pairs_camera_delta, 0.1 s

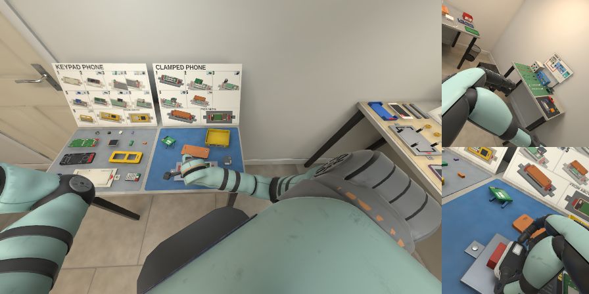R -162 91 630, -39 54 75, -4 -82 57, 27, tips 14 13 92, 13 69 92, 5 38 53. L -598 73 47, -94 -16 29, 26 -89 37, 81, tips 13 10 103, 18 -89 104, 3 -89 105. Base. Head -31 53. Camera 1459, 2 -57 -82

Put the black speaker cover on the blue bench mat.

R: position x=-1 y=+0 z=-1 rotation rx=+0.0 ry=+0.0 rz=+0.1 grip=-15 thumb thumb_x=+1 thumb_y=+17 thumb_z=-6 index index_x=+2 index_y=-17 index_z=-6 middle middle_x=+0 middle_y=+0 middle_z=+0 | L: position x=+0 y=+0 z=+0 | base forward=+0 left=+0 turn_left=+0.0
